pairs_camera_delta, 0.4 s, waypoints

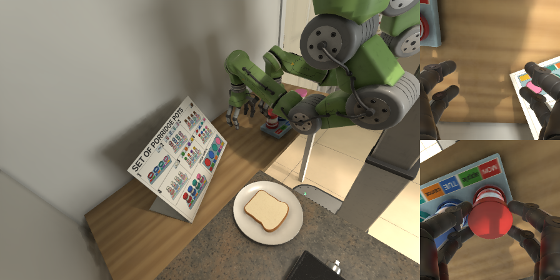R 295 -132 917, 18 72 67, -92 36 -15, 43, tips 19 -29 146, 18 30 147, -18 30 147, -18 -29 147. L 140 -92 863, 18 72 67, -71 56 -43, 84, tips 19 50 147, 18 -50 146, -18 -50 147, -18 49 147. Base. Camera 673, -17 -72 -67

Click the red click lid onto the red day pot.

R: position x=+1 y=-1 z=-2 rotation rx=-0.1 ry=+0.3 rz=+0.5 grip=-15 thumb thumb_x=+0 thumb_y=+1 thumb_z=+0 index index_x=+0 index_y=-2 index_z=+0 middle middle_x=+0 middle_y=-2 middle_z=+0 ring ring_x=+0 ring_y=+2 ring_z=+0 | L: position x=+1 y=+0 z=+1 rotation rx=+0.0 ry=-0.3 rz=-0.3 grip=-1 thumb thumb_x=+0 thumb_y=+0 thumb_z=+0 index index_x=+0 index_y=+0 index_z=+0 middle middle_x=+0 middle_y=+0 middle_z=+0 ring ring_x=+0 ring_y=+0 ring_z=+0 | base forward=+0 left=+0 turn_left=+0.0
